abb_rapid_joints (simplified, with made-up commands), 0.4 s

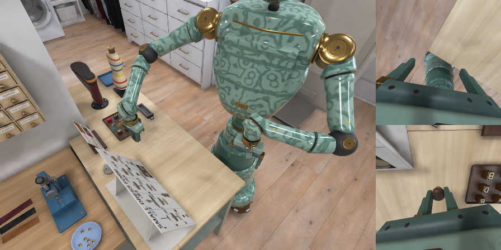R joints 44 56 -67 76 91 -79 -132, 431 -425 889, 1 -1 -100, -10 -100 0, 28. L joints 45 31 -75 116 85 -118 118, 327 101 960, 6 0 -100, 2 -100 0, 110. Torso joints 477. Base. Camera 874 151 1722, -58 -35 -74, -51 86 0
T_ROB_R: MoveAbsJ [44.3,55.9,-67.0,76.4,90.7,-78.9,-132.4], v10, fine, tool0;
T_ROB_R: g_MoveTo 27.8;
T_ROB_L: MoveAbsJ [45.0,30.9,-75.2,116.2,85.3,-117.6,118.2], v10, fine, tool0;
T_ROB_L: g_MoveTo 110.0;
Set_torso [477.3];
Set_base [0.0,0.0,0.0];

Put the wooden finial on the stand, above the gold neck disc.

T_ROB_R: MoveAbsJ [52.3,59.1,-67.0,93.1,98.8,-95.4,-136.4], v300, fine, tool0;
T_ROB_R: g_MoveTo 0.0;
